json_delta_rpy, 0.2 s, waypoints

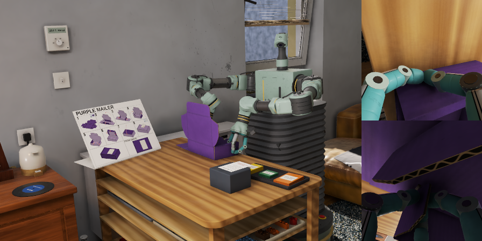R 576 -108 774, 43 -5 -90, 12 99 1, 5, tips 0 -12 143, 4 8 142, -10 5 143. L 518 108 768, 41 -3 -91, 81 48 34, 5, tips 0 10 142, 7 -1 141, -12 -6 143. Base. Camera 1780 1462 1312, -56 -80 -20, -81 58 -6

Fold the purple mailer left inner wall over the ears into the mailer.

{"right": {"position": {"x": -17.6, "y": 12.2, "z": 46.4}, "rotation": {"roll": 1.9, "pitch": 0.6, "yaw": 0.0}, "grip": 0.08, "thumb": {"thumb_x": 0.0, "thumb_y": -8.0, "thumb_z": 4.0}, "index": {"index_x": 6.0, "index_y": -2.0, "index_z": 5.0}, "middle": {"middle_x": -6.0, "middle_y": 4.0, "middle_z": 4.0}}, "left": {"position": {"x": 0.0, "y": -0.4, "z": -0.3}, "rotation": {"roll": 0.0, "pitch": -0.1, "yaw": 0.0}, "grip": 0.10, "thumb": {"thumb_x": -1.0, "thumb_y": -16.6, "thumb_z": -10.9}, "index": {"index_x": -17.9, "index_y": -8.9, "index_z": -7.0}, "middle": {"middle_x": 27.0, "middle_y": 25.0, "middle_z": -29.0}}, "base": {"forward": -0.1, "left": -0.1, "turn_left": 0.0}}
